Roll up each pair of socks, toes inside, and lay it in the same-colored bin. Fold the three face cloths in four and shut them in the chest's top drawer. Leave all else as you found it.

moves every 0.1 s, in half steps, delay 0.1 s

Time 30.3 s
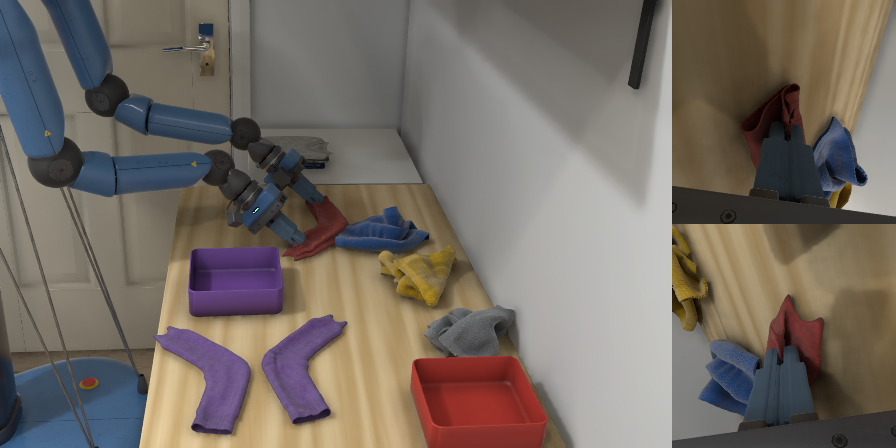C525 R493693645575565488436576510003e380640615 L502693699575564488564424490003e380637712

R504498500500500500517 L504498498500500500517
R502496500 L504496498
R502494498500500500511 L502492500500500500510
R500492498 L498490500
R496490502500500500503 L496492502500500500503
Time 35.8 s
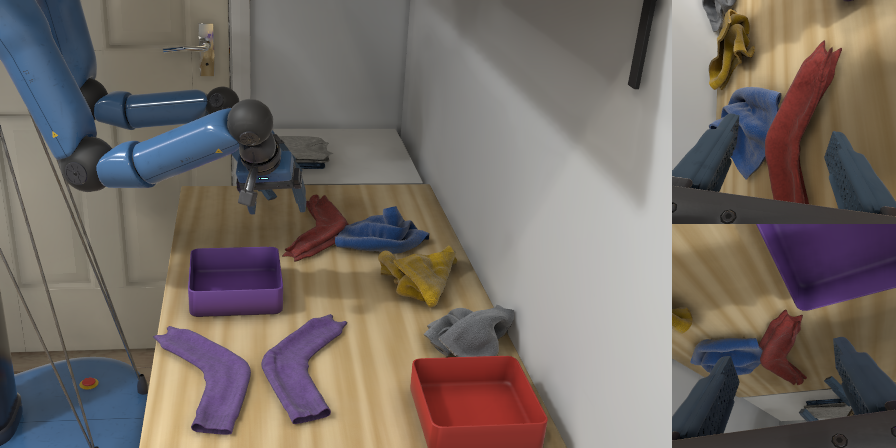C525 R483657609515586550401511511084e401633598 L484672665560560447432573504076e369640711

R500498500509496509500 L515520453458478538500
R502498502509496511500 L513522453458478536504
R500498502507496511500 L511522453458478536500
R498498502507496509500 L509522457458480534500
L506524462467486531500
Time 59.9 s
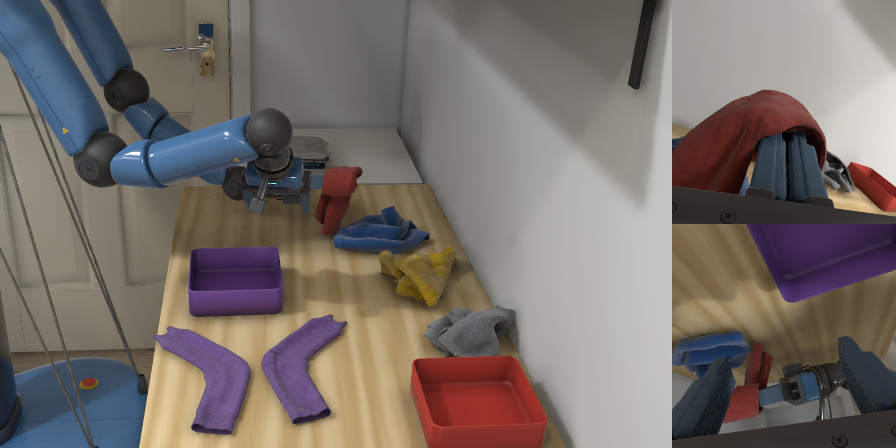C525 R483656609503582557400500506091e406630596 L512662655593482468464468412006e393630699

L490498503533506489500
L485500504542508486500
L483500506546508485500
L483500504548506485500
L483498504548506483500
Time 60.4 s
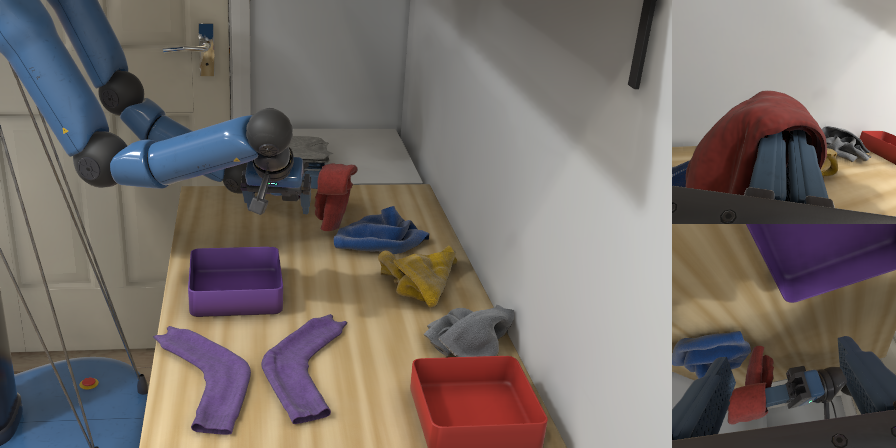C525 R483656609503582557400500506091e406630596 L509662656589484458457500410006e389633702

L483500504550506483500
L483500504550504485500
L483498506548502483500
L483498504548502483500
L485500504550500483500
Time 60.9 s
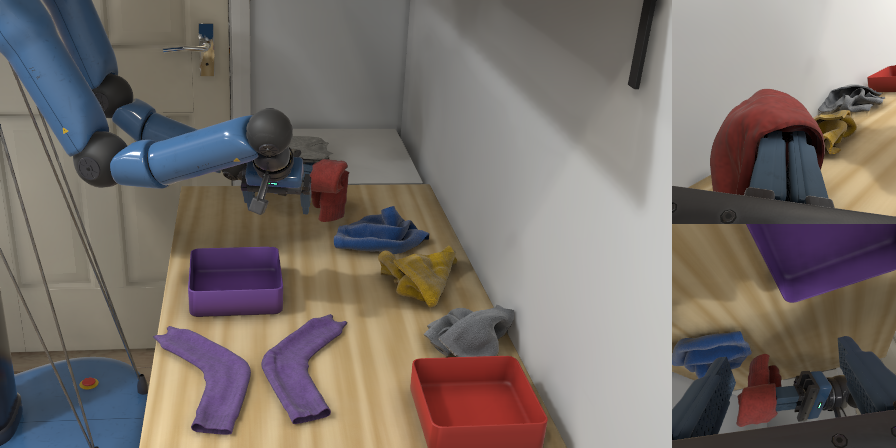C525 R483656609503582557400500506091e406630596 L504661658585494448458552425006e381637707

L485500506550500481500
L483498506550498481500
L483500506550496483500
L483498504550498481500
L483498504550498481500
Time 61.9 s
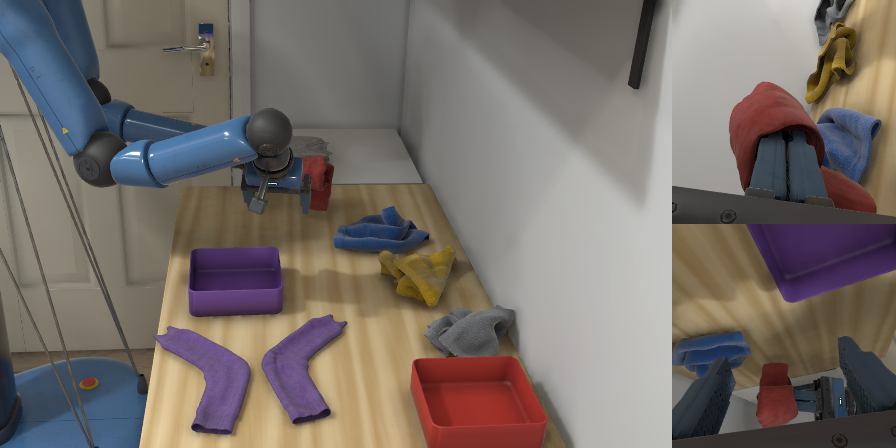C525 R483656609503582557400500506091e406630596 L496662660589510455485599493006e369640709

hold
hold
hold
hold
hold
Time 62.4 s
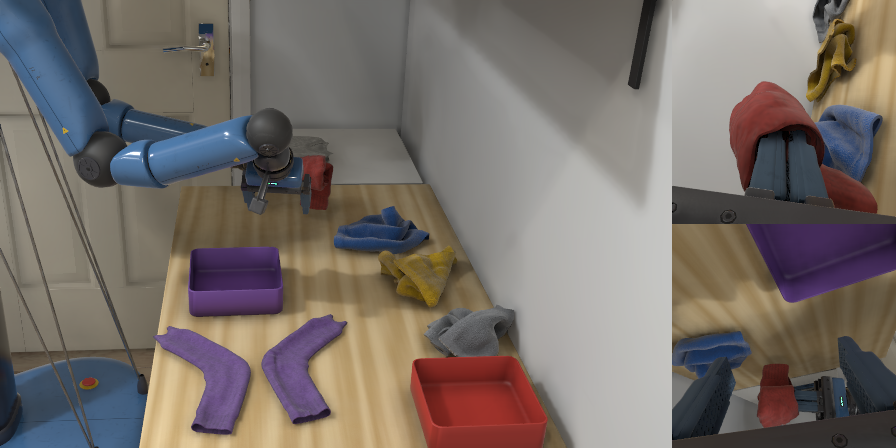C525 R483656609503582557400500506091e406630596 L496661661589510455486599494006e369640709

hold
hold
hold
hold
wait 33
R500498502496496496500 L498500500506500499500
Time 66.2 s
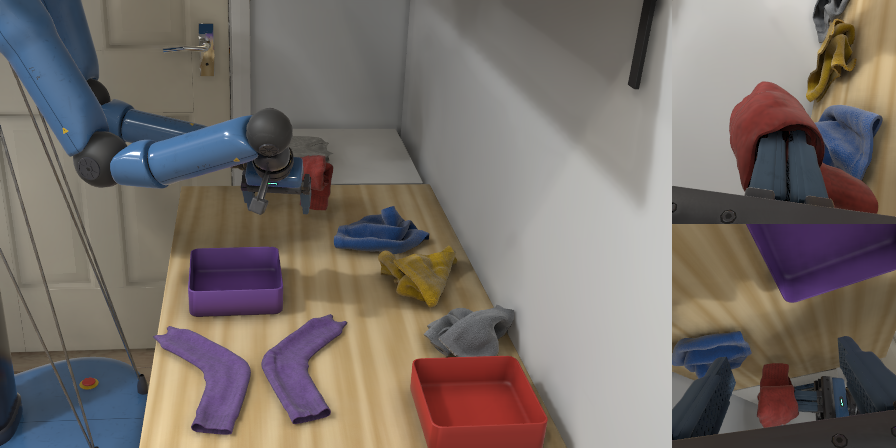C525 R483656609503582557400500506091e406630596 L496661660589510455486599493006e369640709

R499494506493490491500 L498502500513502495500
R499492510491486487500 L496502500519502494500
R501492514488482485500 L494504499523502492500
R500490518486480482500 L494504499525502491500
R500490520486478482500 L494504499525502489500
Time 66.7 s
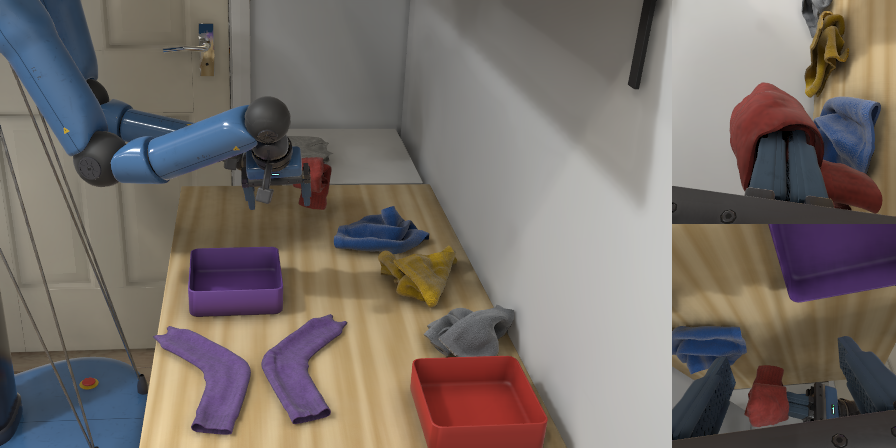C525 R483654612507587550401513491091e405631598 L495662660589512456492599512006e368640709

R502492520486478482500 L494502497525502491500
R504494523486480482500 L494504497525502491500
R505494525488480483500 L494504499525502491500
R505494527488480483500 L492504499525502491500
R505494527486480482500 L494502497525502491500
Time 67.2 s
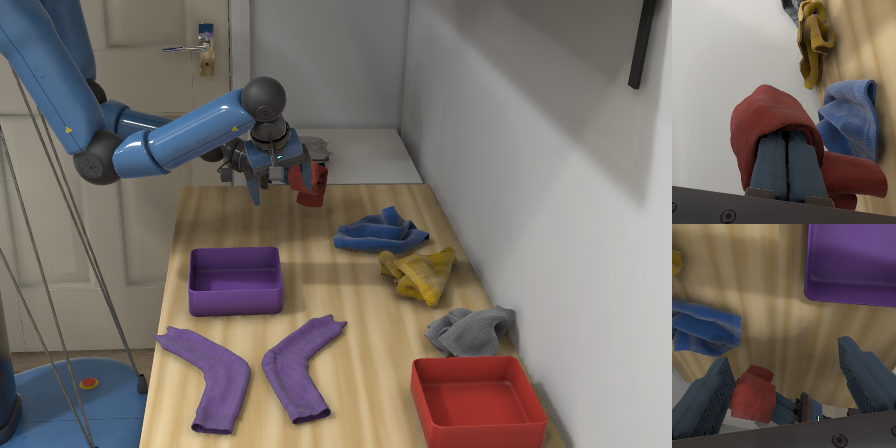C525 R484653618512591541408525471091e404632602 L494663660589514457501594533006e367640709

R505496529486480482500 L494504497523502490500
R505498531486478482500 L494504499523502490500
R507496531486478482500 L494504499525502491500
R507496531488480483500 L496502498525502491500
R507498531488480483500 L494502497525504491500
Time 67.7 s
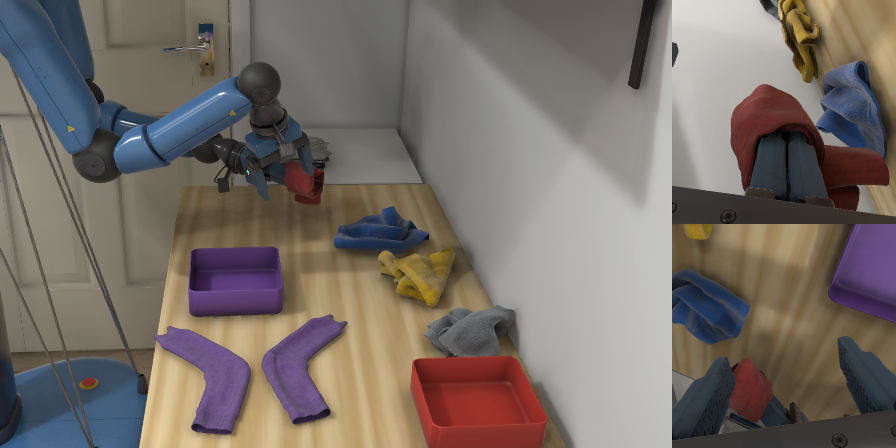C525 R486652626520593531421534449091e402633607 L492665659590516459510583554006e365640710

R507500533485480486500 L494504499525504489500
R506500535483480492500 L494504499525502489500
R506502537480478498500 L494504499525502491500
R506504539478478502500 L494504497525504491500
R510504541477480504500 L494504497523504490500
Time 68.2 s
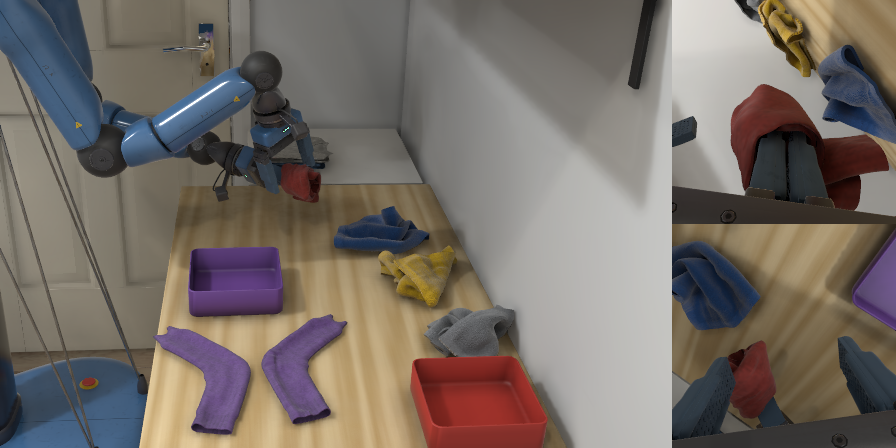C525 R488652637522596518438528427091e404632614 L491666659590517460520565574006e364640710

R511504545477480504500 L494504499523502490500
R511504547478480502500 L496502500519502492500
R513506548480480502500 L498500500513502493500
R515506550479478504500 L498500500508502497500
R515506550479480504500
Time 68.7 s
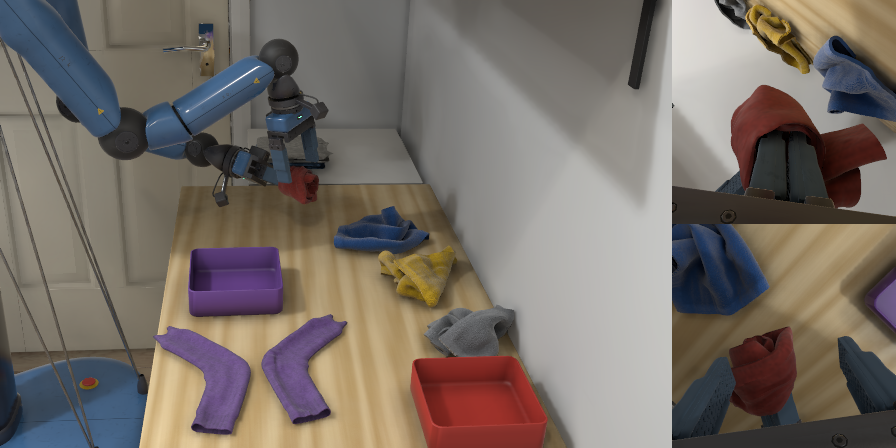C525 R491654649517598503451511414091e410627622 L490666659591517461526552582006e364640710

R512506541484484500500 L500498500500500500500
R507504529488488501500
R504500515
hold
R500500500500500498500
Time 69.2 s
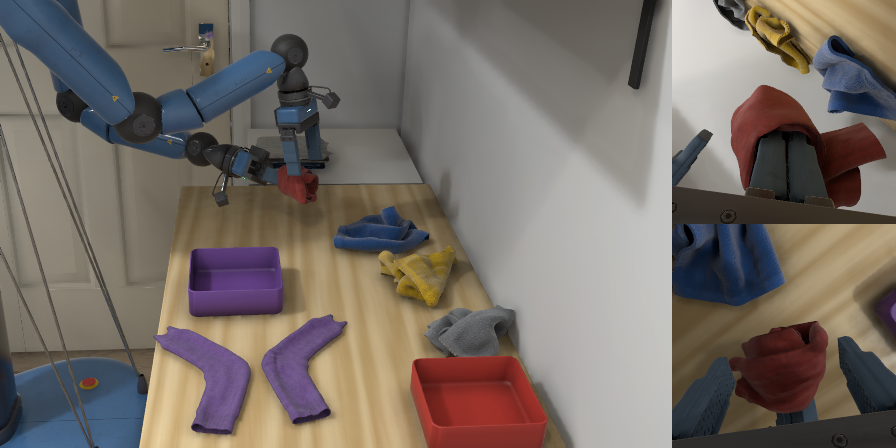C525 R493655657516599493461500408091e415622630 L490666659590517461526551582006e363641710

hold
R500500500500500500500 L500500500
hold
hold
hold
hold
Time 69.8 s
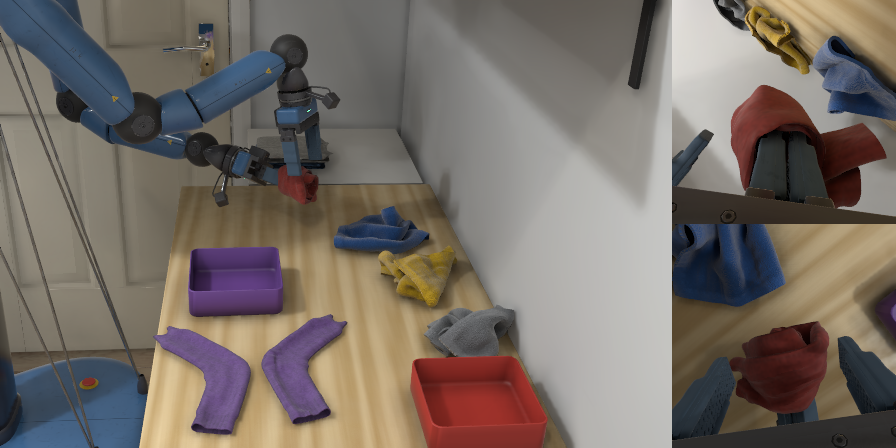C525 R493655657516598493461500408091e415622630 L490666659590517461526551582006e363641710

hold
R498510500502500502500
R500524500503500506500
R500538500503500510500
R500548498505500513500
R500554500507500513500
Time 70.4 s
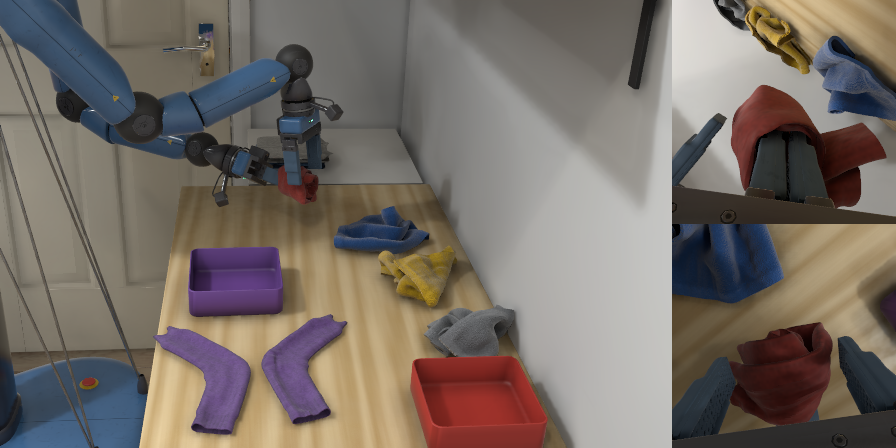C525 R493663657509600496461500408091e416622629 L490666659590517461526551582006e363641710

R500552500507500513500
R500540500505500511500
R500528500503500508500
R500514500
hold
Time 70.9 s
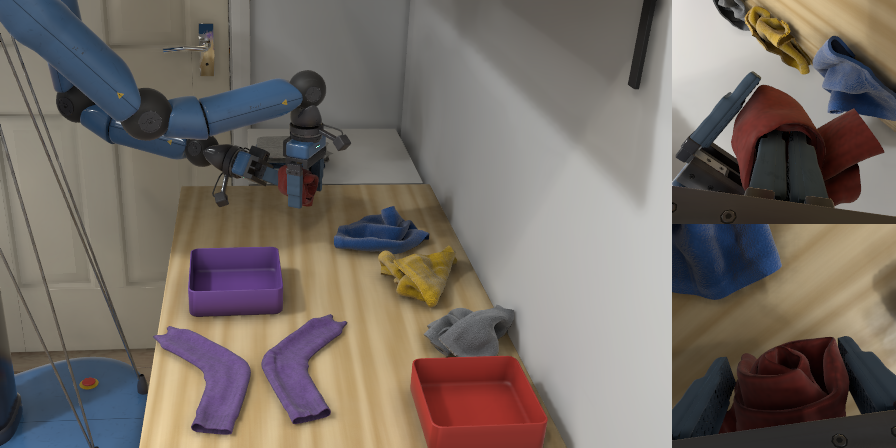C525 R494673657500600500461500408091e419620628 L490666659590517461526551582006e363641710

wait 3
R498500500500500500497
R498500500500500500496
hold
hold
R500498500500500500497
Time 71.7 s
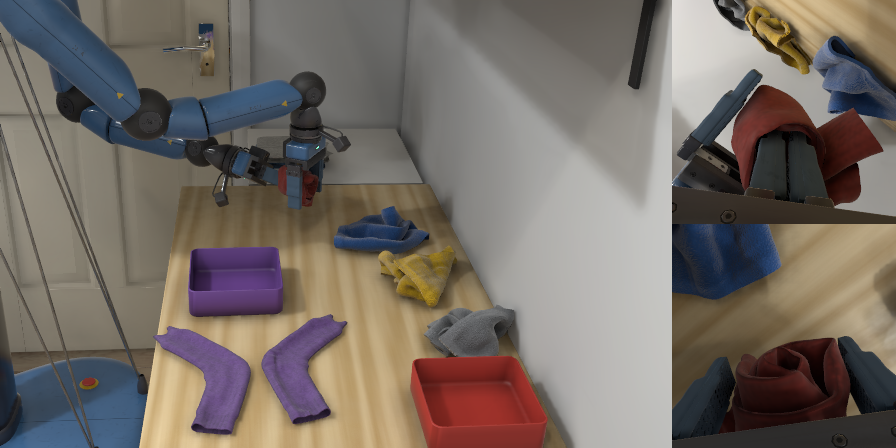C525 R493673657500600500461500408087e419620628 L490666659590517461526551582006e363641710

hold
R500500500500500500497
hold
R500500500500500500497
hold
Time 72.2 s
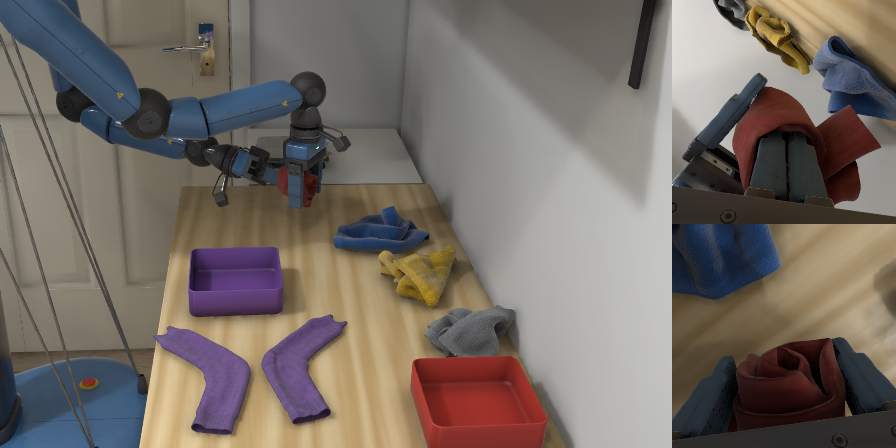C525 R494673657500600500461500408078e419620628 L490666659590517461526551582006e363641710

R500498500500500500497
hold
R500500500500500500497
hold
R500498500500500500497
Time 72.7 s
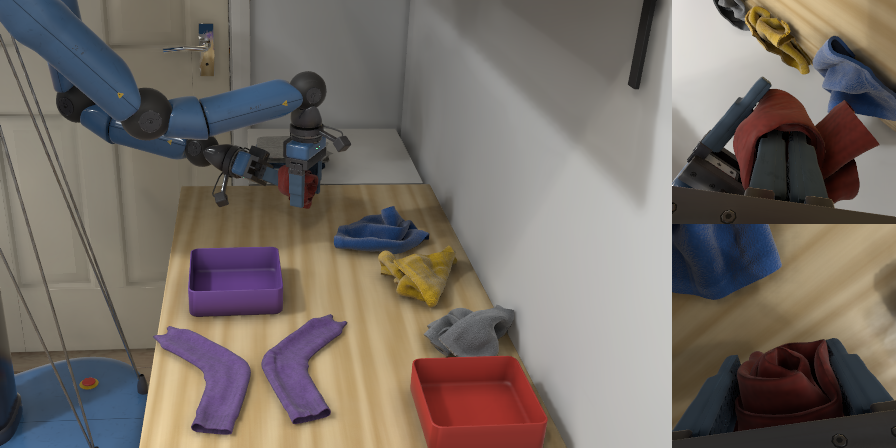C525 R494673657500600500461500408072e419620628 L490666659590517461526551582006e363641710

hold
R498500500500500500497
hold
R500500500500500500497
hold
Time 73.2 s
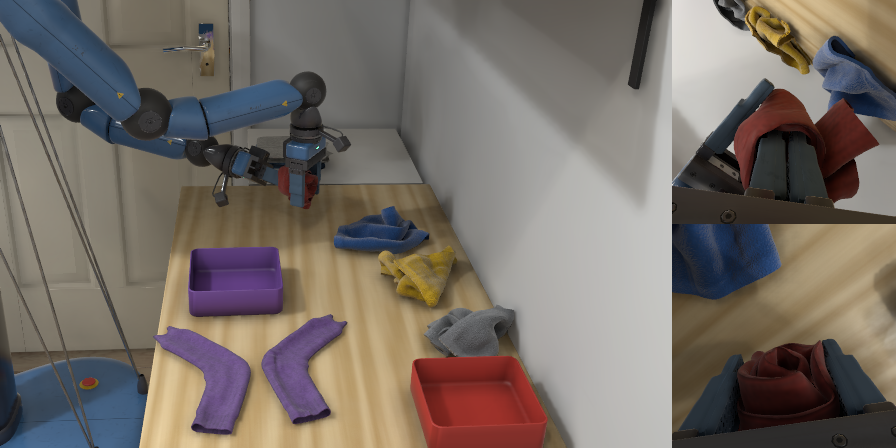C525 R494673657500600500461500408063e419620628 L490666659590517461526551582006e363641710

R500498498500500500497
hold
R498500500500500500497
hold
R500500500500500500497
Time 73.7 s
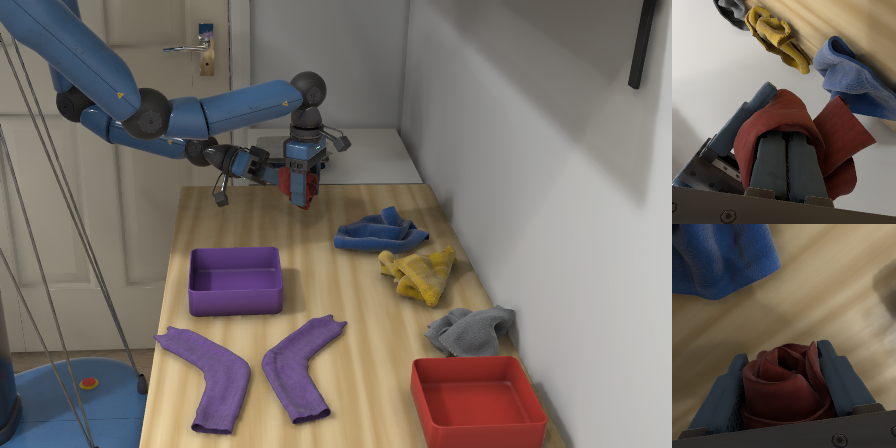C525 R494673657500600500461500408057e419620628 L490666659590517461526551582006e363641710

hold
R500500500500500500497
hold
R498498500500500500497
hold
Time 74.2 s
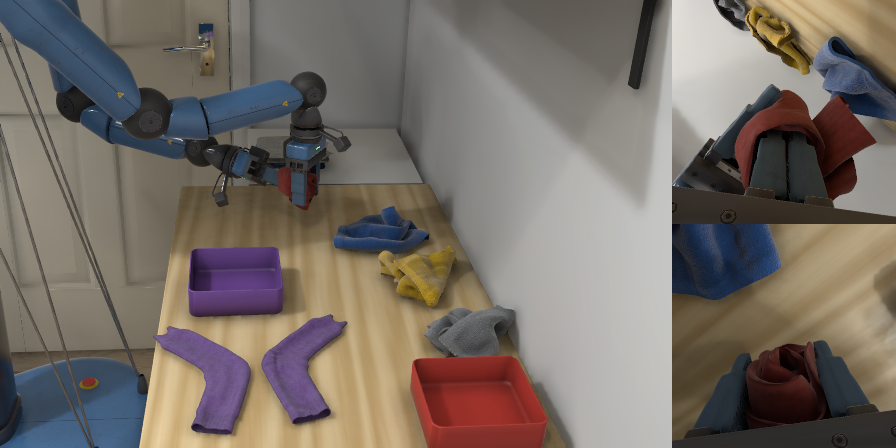C525 R494673657500600500461500408049e419620628 L490667658590517461526551582006e363641710

R498500498500500500497
hold
hold
hold
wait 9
L502500502500498500508
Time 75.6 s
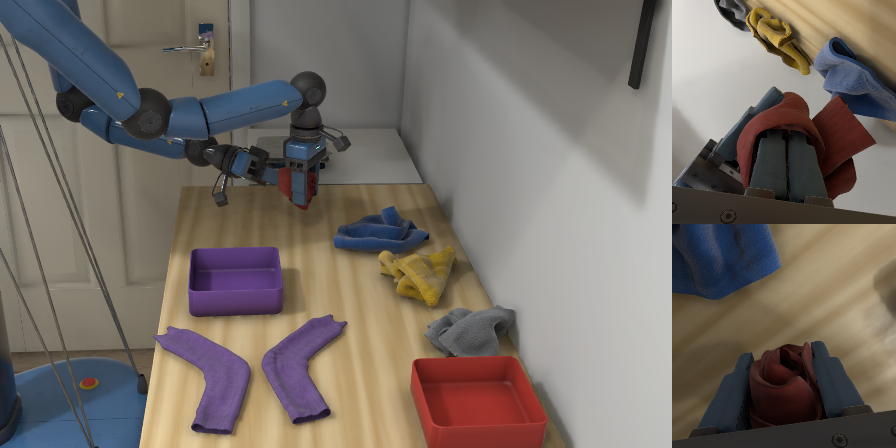C525 R494673657500600500461500408047e419620628 L490666658590517461526551582006e363641710

hold
hold
hold
R498500500
hold
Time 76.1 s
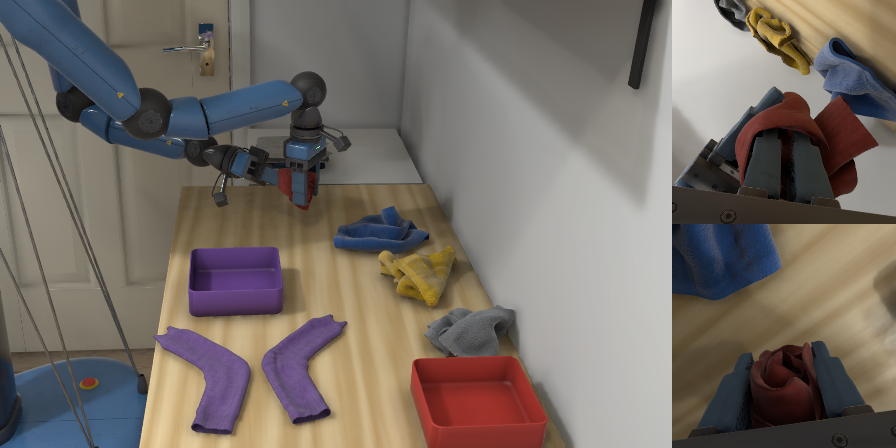C525 R494673657500600500461500408048e419620628 L489666658590517461526551582012e363641710

hold
L500500504
L497498506
L495498506
L493498505
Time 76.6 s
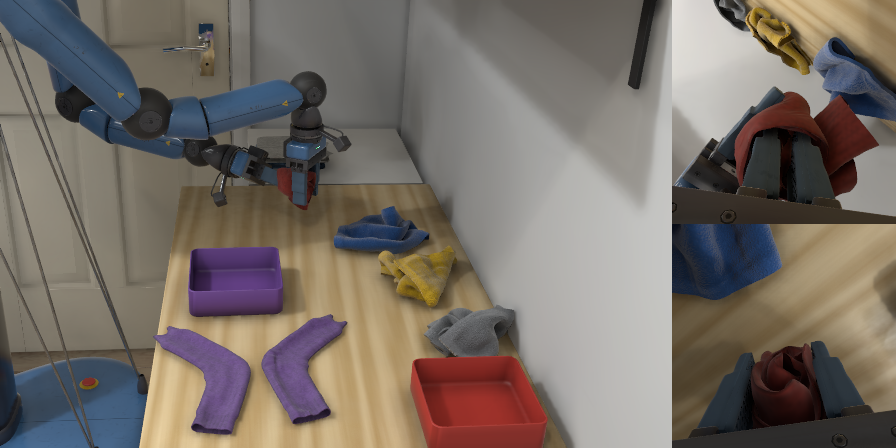C525 R494673657500600500461500408047e419620628 L489666659590517461526551582013e363641710

R498500498500500500497 L493498507
R500500498500500500496 L493498507
R500500498500500500508 L491498505
L491498505
R498498500500500500497 L494498503
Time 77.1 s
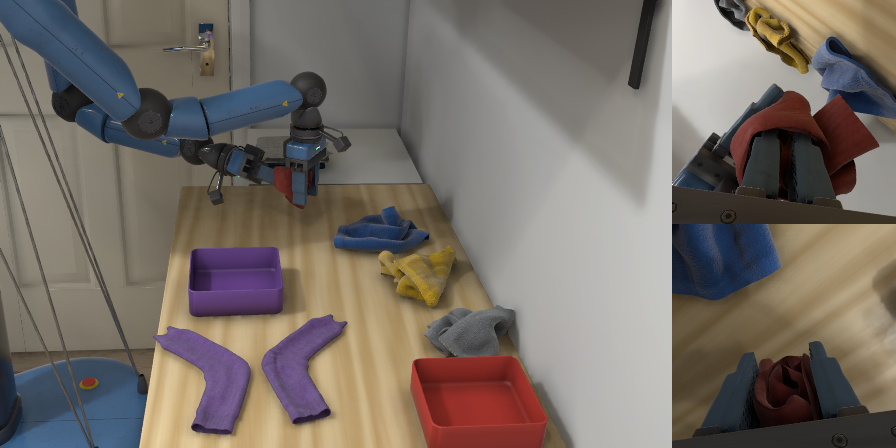C525 R494673657500600500461500408043e419620628 L487666660591517461525551582014e360641711

hold
R500500502
hold
hold
R500500500500500500497
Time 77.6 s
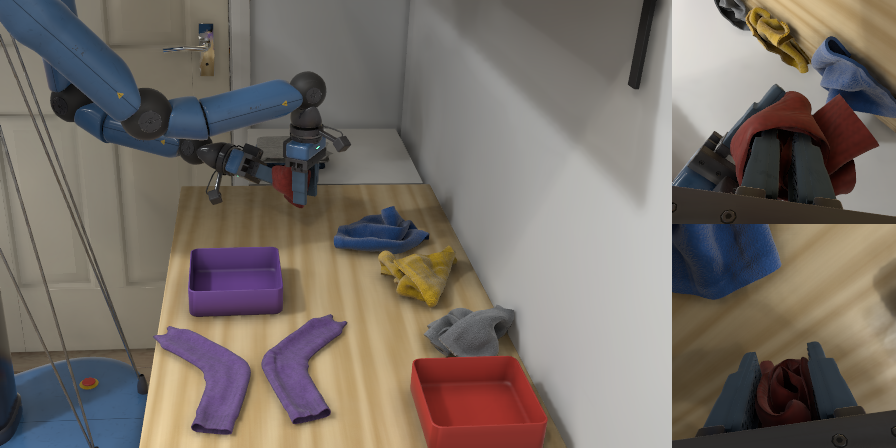C525 R494673657500600500461500408041e419620628 L486666660591517461525551582014e360641711

hold
R500498498500500500497
hold
R500500500500500500497
hold
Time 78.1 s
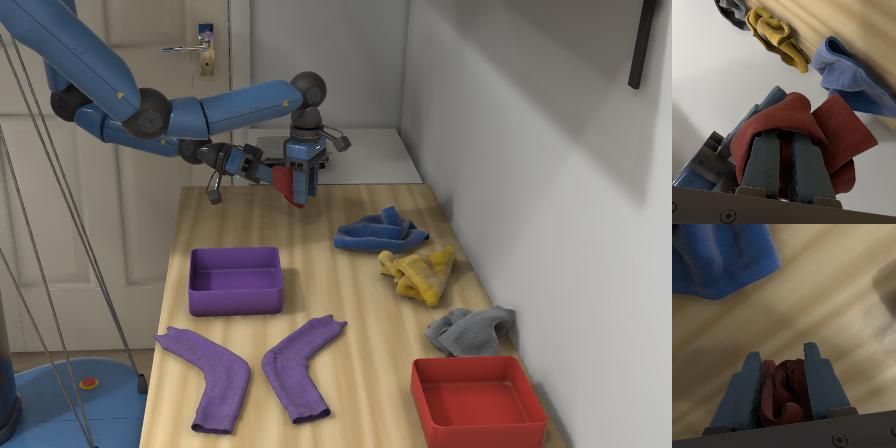C525 R494673657500600500461500408033e419620628 L486666660591517461525551582014e360641711

R498500500500500500497
hold
R500498500500500500497
R500498500
R500500500500500500497
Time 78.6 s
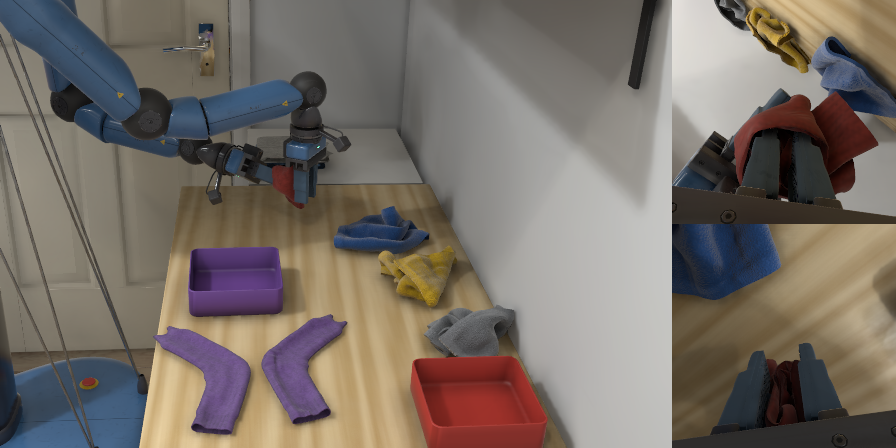C525 R494673657500600500461500408028e419620628 L486666660591517461525551582014e360641711

hold
R500500500500500500497
hold
R498498500500500500497
hold
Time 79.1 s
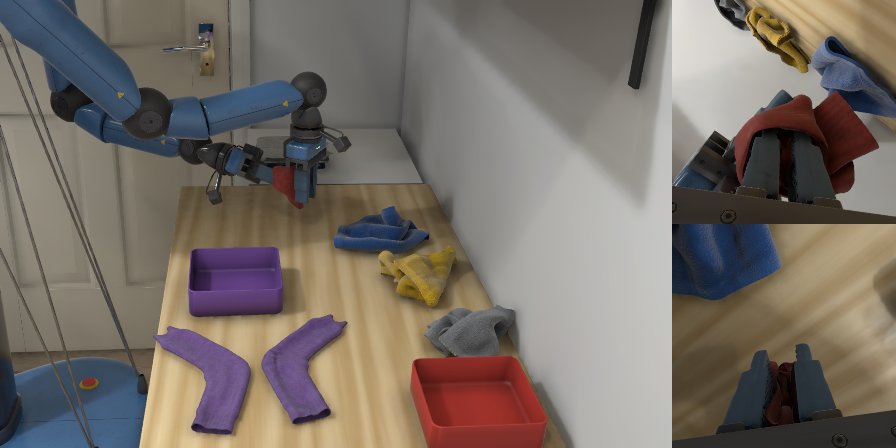C525 R494673657500600500461500408020e419620628 L486666660591517461525551582014e360641711

R500500500500500500497
R500500500
R500500500500500500497
hold
hold
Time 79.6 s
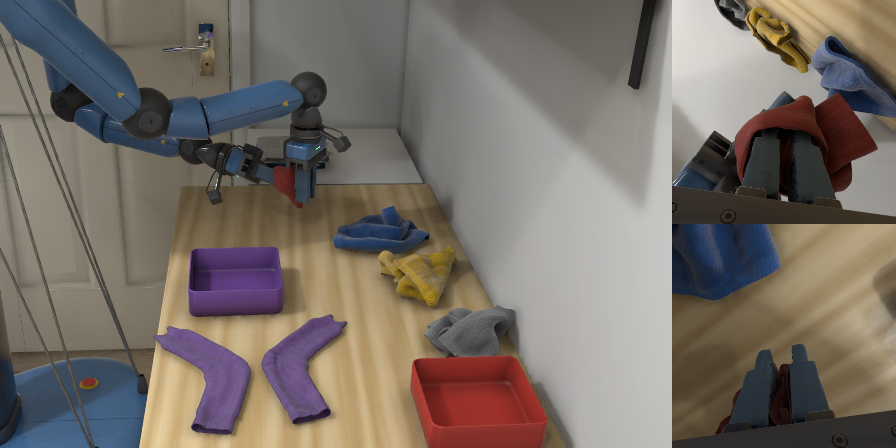C525 R494673657500600500461500408016e419620628 L486666660591517461525551582014e360641711

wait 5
R500498500500498500494
hold
hold
hold
hold
R498500500500500498495
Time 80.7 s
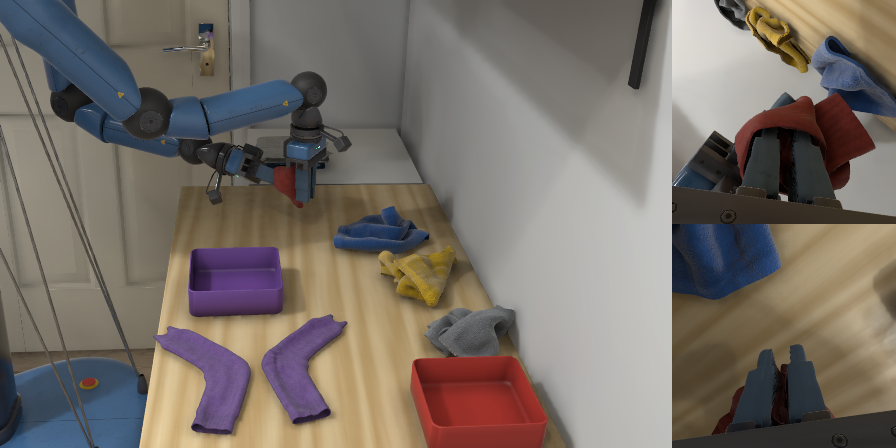C525 R494673657500600500462500408014e420620628 L486666660591517461525551582014e360641711

hold
hold
hold
R500500500500500500496 L498498500
L496498502
L494498501
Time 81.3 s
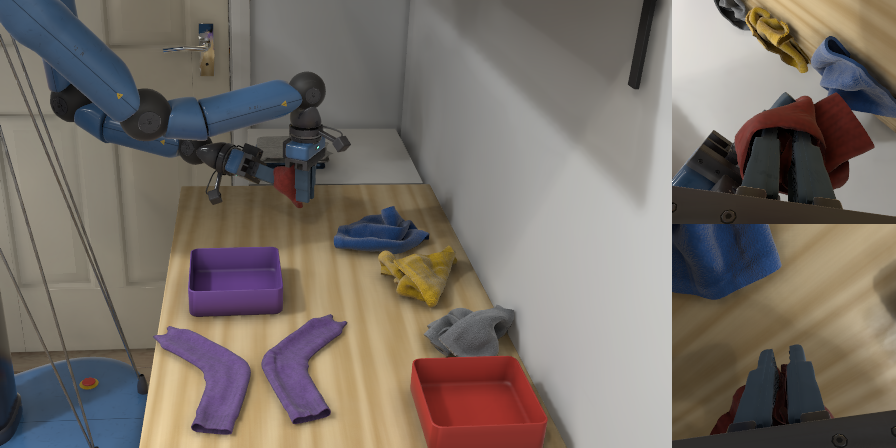C525 R494673657500600500462500408012e419620628 L486666660591517461525551582014e359641712

L492498503
L492498503
R500498500 L494498503
L494498501
L494498501
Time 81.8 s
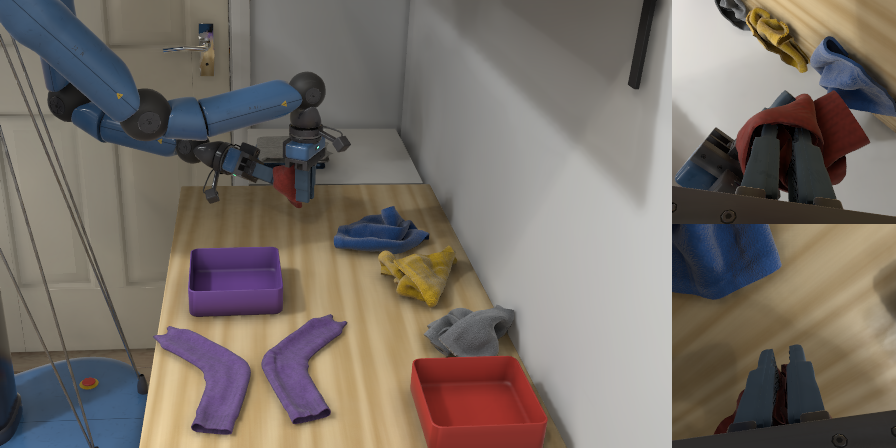C525 R493673657500600500462500408012e419620628 L484666661591517461525551582014e358641712

L496498502
hold
L498500500
R500500500 L498500500
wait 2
L494498503
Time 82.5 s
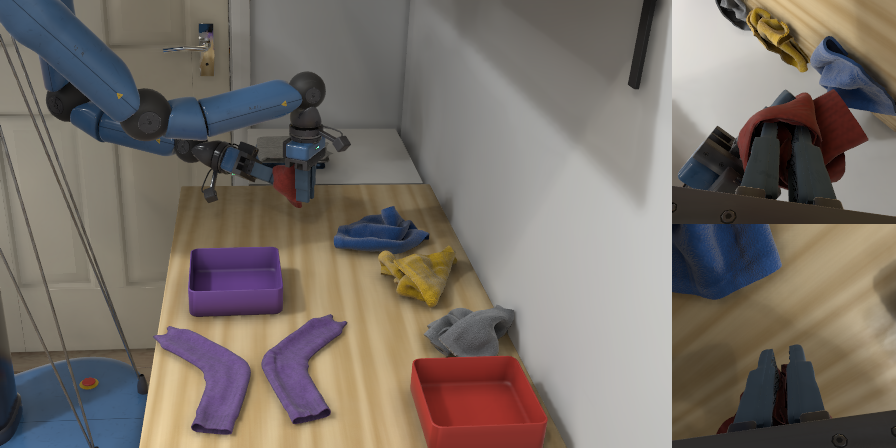C525 R494673657500600500462500408012e419620628 L484665661591517461525551582014e357641712

L487498505498500502500
L483496506496502504500
L483494506
L481496508498500504500
L481496508496500504500
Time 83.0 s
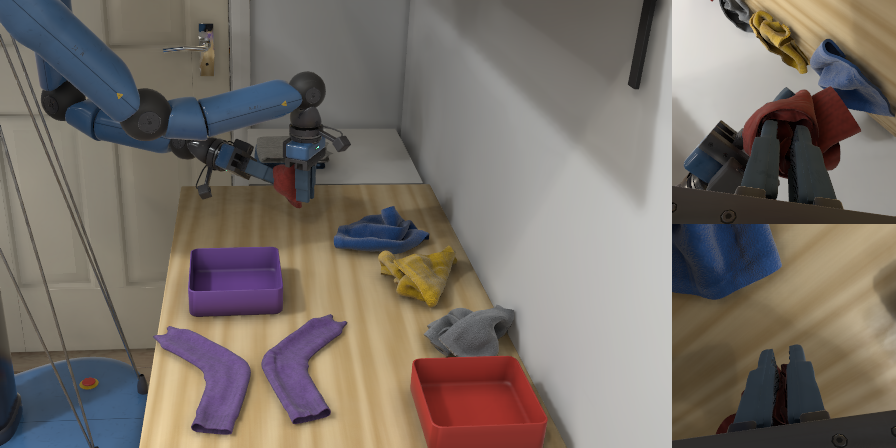C525 R494673657500600500462500408012e419620628 L480665663590518460525554581014e354641714

L481496508496500504500
L481496506498500504500
L481496506498502504500
L481496508498502504500
L481496508496500504500
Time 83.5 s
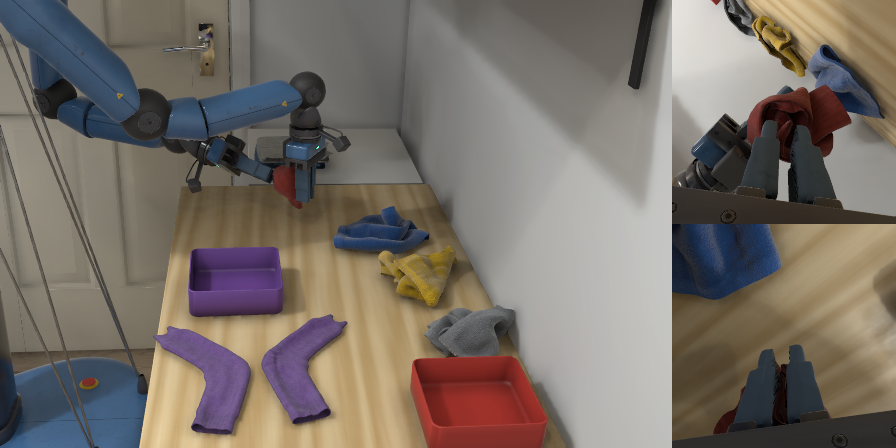C525 R494673657500600500462500408012e419620628 L475664665589521459523557579014e348641716

L483496506496500504500
L487496507498500504500
L491498505
L496498502
hold
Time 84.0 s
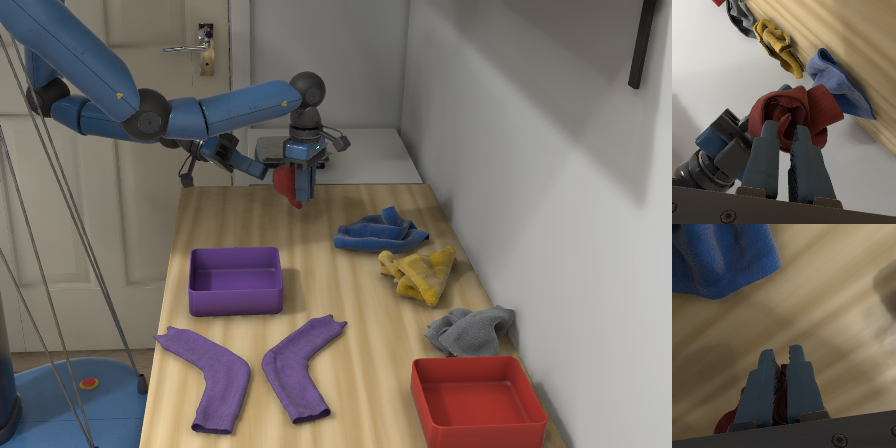C525 R494673657500600500462500408012e419620628 L471663667588522459521559577014e344641717

hold
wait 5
R502494498500504500500 L499496510486496503540
R507486495500508498500 L496492520469490507500
R511480493501512494500 L493488531453484509500
R513476491501514492500 L492486539438480512500
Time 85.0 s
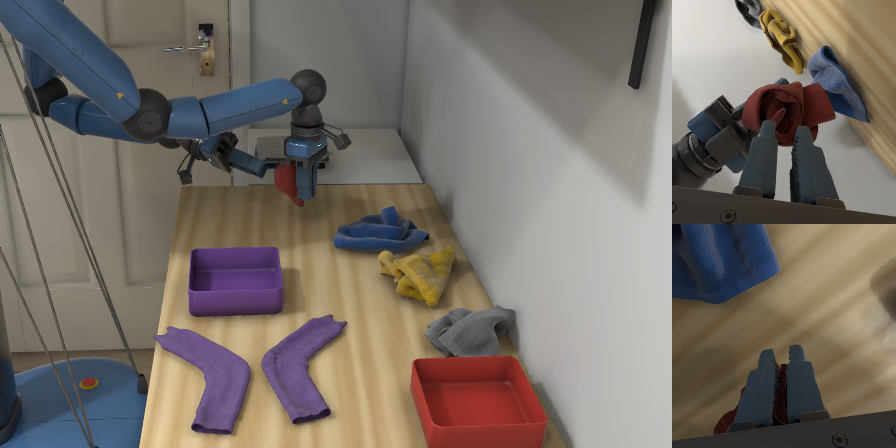C525 R495671656503600500457501410012e419620628 L470662671590517461513576564031e342640718

R515474488501516492500 L494486542434478513500
R515474488501516492500 L494486542434476513500
R517474488501516494500 L496486540432478511500
R517476488501516494500 L496486538434478511500
R517478488501516492504 L496486536434480511500
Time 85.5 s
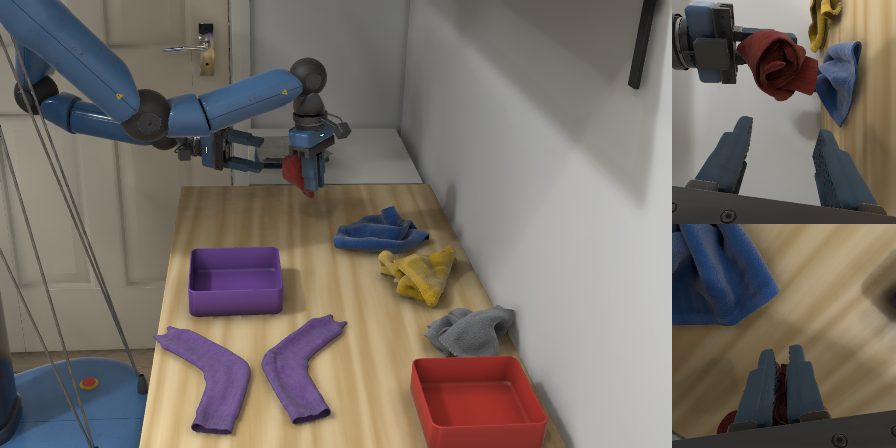C525 R499664653509600500445505417012e420620627 L469658681596507472496599512054e337640718

R517480488501516492500 L496486534434480511500
R518482486501516492500 L496486534432480511500
R520484486501516492500 L497488532432482511500
R520486486503516492500 L497488530430482511500
R522488486503516492500 L499486530430482511500
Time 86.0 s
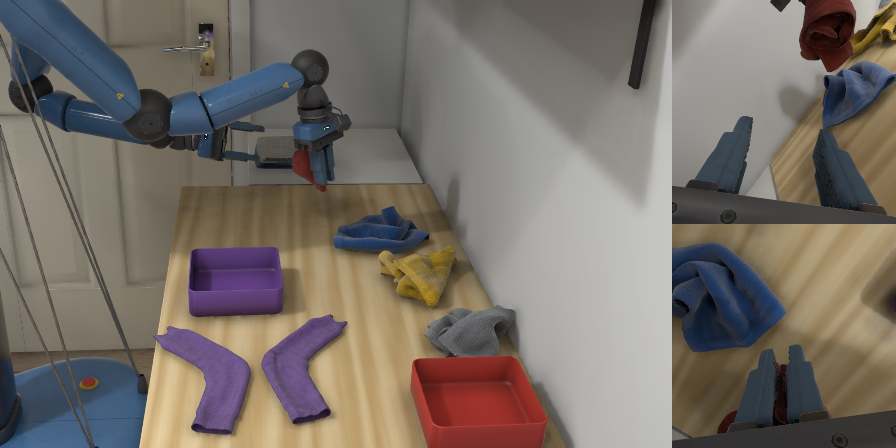C525 R505659649517599500432511427012e421619625 L468654691599504488489581442054e334639719

R522488486505516492500 L499486530430484511500
R522488486507516493500 L499488528431484509500
R524490486507514493500 L499490528431484509500
R524490486507514493500 L499488528431484509500
R524490486507516495500 L499488526433484509500
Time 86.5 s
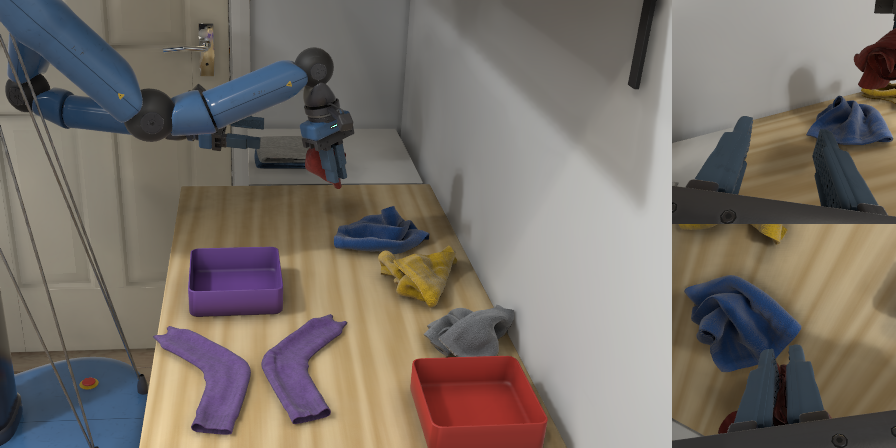C525 R511656645524597502424520439012e423618623 L468651699600509499496526403054e332638719

R524490484507516495500 L499488526435484507500
R524490484507516493500 L499490526439482508500
R526490487507516493500 L497492524441482508500
R528492485507516493500 L497490524443484508500
R528492483507516493500 L497490524447484508500
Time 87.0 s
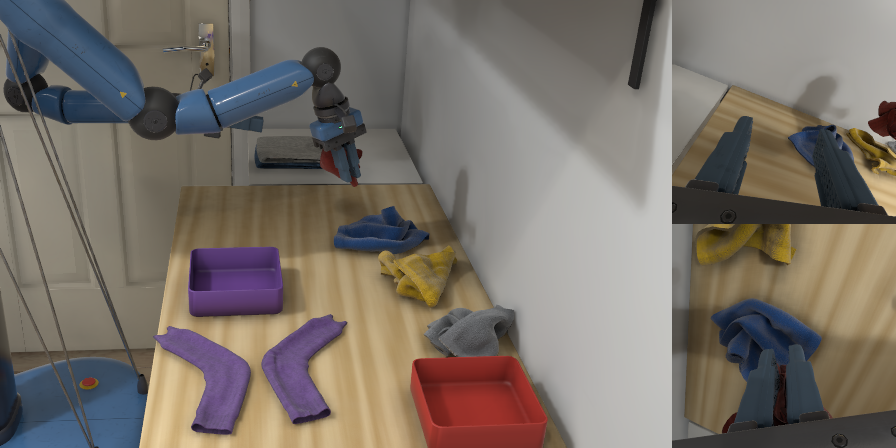C525 R518654642529596504417527451012e425617621 L467649705598517506511472405054e331638719

R528492483507514493500 L497492524447484508500
R528492483507514493500 L498492522449482509500
R528494483507516493500 L498490522451482509500
R530494483507516493500 L498492522451484509500
R532492483507516493500 L498492522451484509500
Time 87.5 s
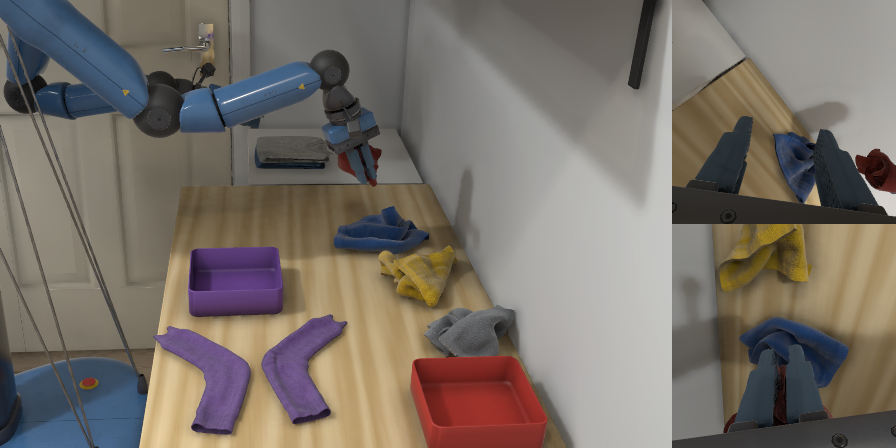C525 R527652636537593505413536467011e428614619 L467647713595531510530429437054e332639717

R530494481507516493500 L498492520455484509500
R530494481507516493500 L498492520457484510500
R532494481507516493504 L498492520457484511500
R534496481507516493500 L498494518459486512500
R532498479507514493500 L498494516463488510500
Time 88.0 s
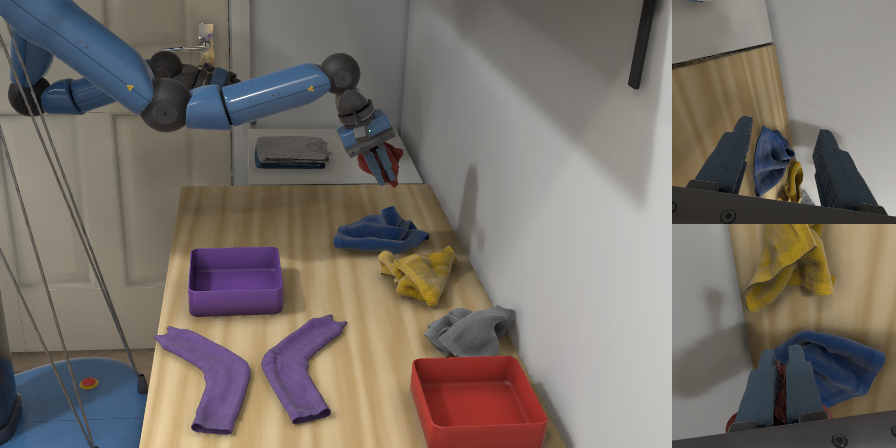C525 R536651631543590505412544483011e432611617 L466645718589544507545413477054e336640714

R528496483505512494500 L499494514471490509500
R519498490504508496500 L499498510481492508500
R509498495502504496500 L499498506492496503500
hold
L498500500500500500500
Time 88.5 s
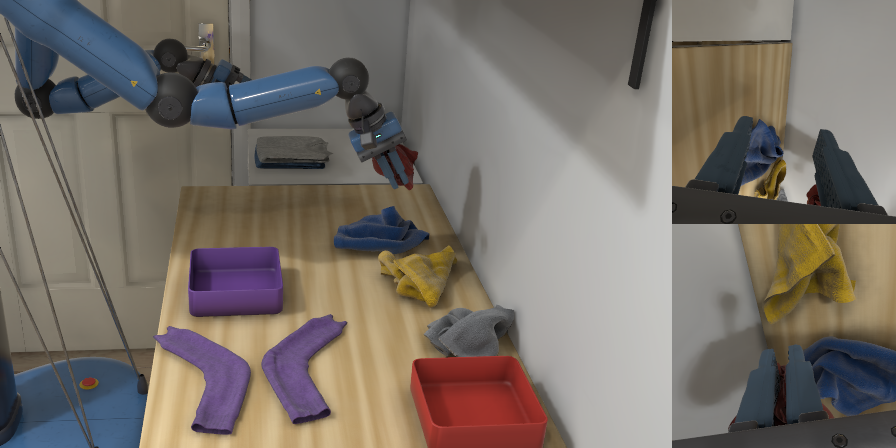C525 R540651628547588505412547490011e434609615 L466644720587550505550413494054e339640713

hold
hold
B500499500
B501494500
B501487500
B502479500
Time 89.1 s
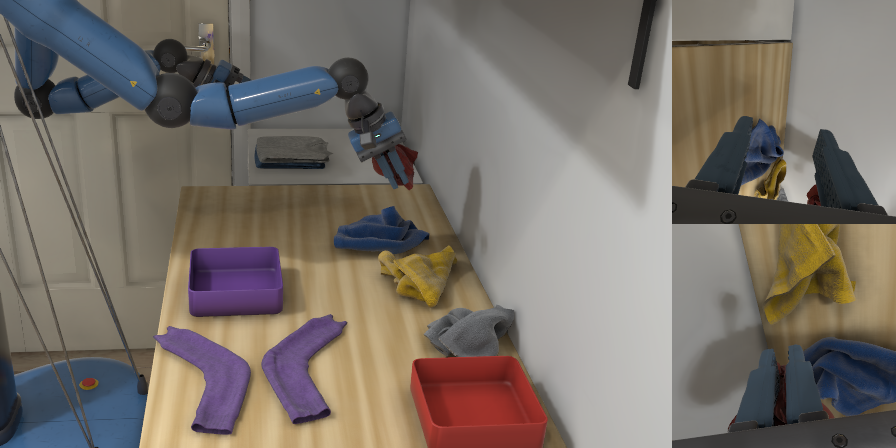C525 R540650627547588505412547490011e434609613 L466644719587550505550413494054e340640711

B502472500
B503465501
B503459501
B504454501
B504449500
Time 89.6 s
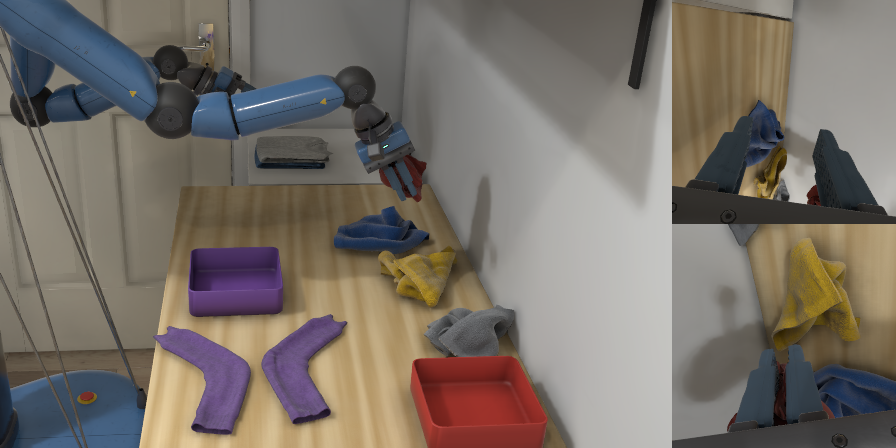C525 R544651609547588505412547490011e438609593 L470644701587550505550414494054e343640691

B505445501
B505441501
B505438501
B505436501
B505435501
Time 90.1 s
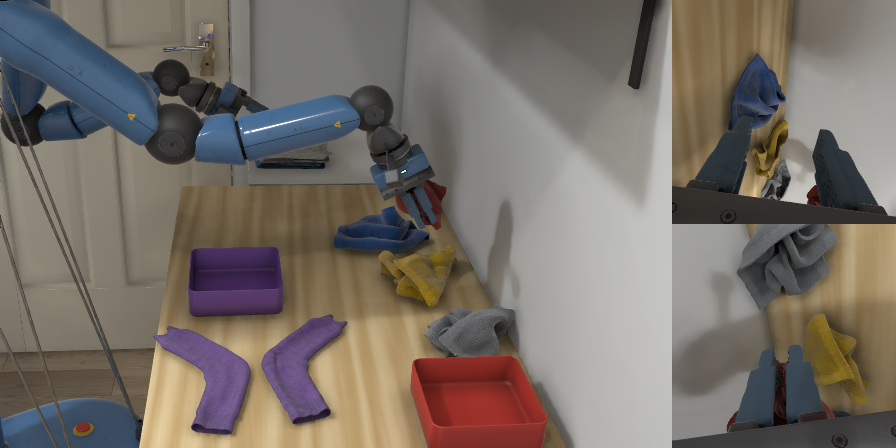C525 R550651578547588505412547490011e445609560 L476644669587550505550414494054e350640658

B505435501
B506435501
B506437501
B505439500
B504442500
